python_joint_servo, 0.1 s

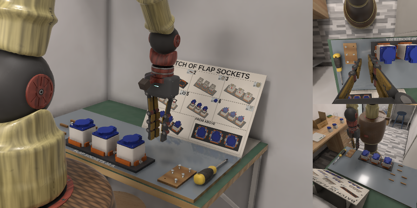R joints -5 13 35 98 1 34 5, 543 52 132, 0 1 -100, -1 100 1, 22. Torso joints 280. Camera -309 -507 559, 79 53 -31, 57 -82 5
arm.servo_j([-0.096, 0.226, 0.604, 1.712, 0.011, 0.597, 0.079])
arm.gripper.move(0.022)
torso.move(0.280)

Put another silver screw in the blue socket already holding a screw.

arm.servo_j([-0.041, 0.244, 0.613, 1.703, -0.006, 0.580, 0.039])
